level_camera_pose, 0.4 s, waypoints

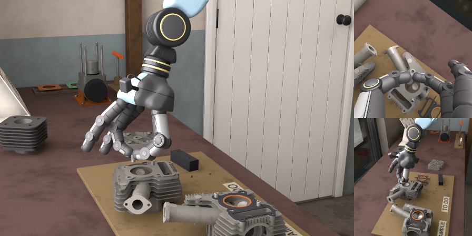R -91 405 1059, -26 92 -29, -82 -6 57, 2, tips 0 -16 158, 30 95 176, 0 9 160, -30 95 176. Camera 540, 0 29 96, 100 -1 0
R477601515474592471418494557002t500500500i500500500m500500500r500500500

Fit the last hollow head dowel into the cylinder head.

R475606514473592470418494557000t500506497i500499500m500493496r500501500
